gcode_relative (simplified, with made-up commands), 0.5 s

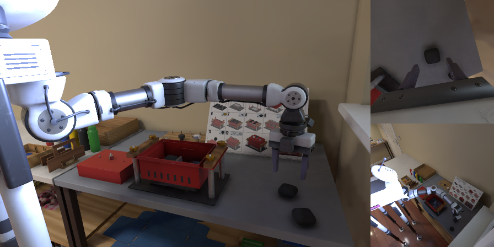R 689 -447 80, 0 0 -100, -4 -100 0, 68. Base. Camera 34 -621 423, 73 63 -28, 64 -77 -6

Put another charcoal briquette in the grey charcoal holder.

G91 G1 X-0.5 Y-0.7 Z-10.0 A0.0 B0.0 C-0.5 S67.7
